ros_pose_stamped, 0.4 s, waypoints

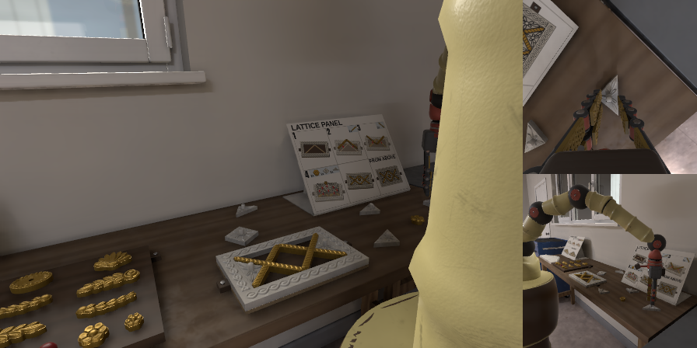R 538 -516 855, 1 0 -100, -67 -75 0, 28. Base. Camera -51 256 1160, 91 -32 -27, -35 -94 -5
pose: {position: {x: 0.5381, y: -0.5161, z: 0.8553}, orientation: {x: 0.934, y: -0.356, z: 0.004, w: 0.000}}
gripper: {position: 0.0276}
base: {forward: 0.0000, left: 0.0000, turn_left: 0.000}

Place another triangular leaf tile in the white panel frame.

pose: {position: {x: 0.5388, y: -0.5150, z: 0.8360}, orientation: {x: 0.934, y: -0.356, z: 0.003, w: 0.000}}
base: {forward: 0.0000, left: 0.0001, turn_left: 0.000}
